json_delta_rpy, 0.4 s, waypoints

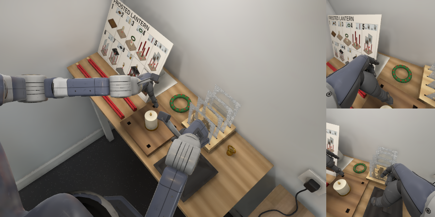R 464 -112 197, 9 45 -89, 98 -17 1, 44, tips 15 6 124, 15 87 126, 6 44 74, -10 40 66, -22 39 60. L 558 99 135, 30 -34 -89, -75 -66 0, 72, tips 15 12 123, 16 -106 124, 6 -43 74, -10 -40 66, -21 -39 60. Base. Camera 138 -306 900, 42 36 -83, 67 -74 1

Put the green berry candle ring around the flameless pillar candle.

{"right": {"position": {"x": -15.2, "y": -131.1, "z": 36.4}, "rotation": {"roll": -2.1, "pitch": 0.6, "yaw": 11.5}, "thumb": {"thumb_x": 0.1, "thumb_y": -0.4, "thumb_z": 0.0}, "index": {"index_x": 0.0, "index_y": 0.2, "index_z": 0.0}, "middle": {"middle_x": 0.0, "middle_y": -0.3, "middle_z": -0.3}, "ring": {"ring_x": 0.0, "ring_y": 0.0, "ring_z": 0.2}, "little": {"little_x": 0.3, "little_y": 0.0, "little_z": 0.1}}, "left": {"position": {"x": 88.7, "y": -42.1, "z": -83.3}, "rotation": {"roll": 0.1, "pitch": -0.4, "yaw": -0.1}, "thumb": {"thumb_x": -0.1, "thumb_y": -0.3, "thumb_z": 0.1}, "index": {"index_x": 0.2, "index_y": -0.1, "index_z": 0.4}, "middle": {"middle_x": 0.0, "middle_y": 0.0, "middle_z": -0.1}, "ring": {"ring_x": -0.1, "ring_y": -0.2, "ring_z": 0.0}, "little": {"little_x": 0.6, "little_y": -0.3, "little_z": -0.2}}, "base": {"forward": 0.0, "left": -0.1, "turn_left": 0.0}}
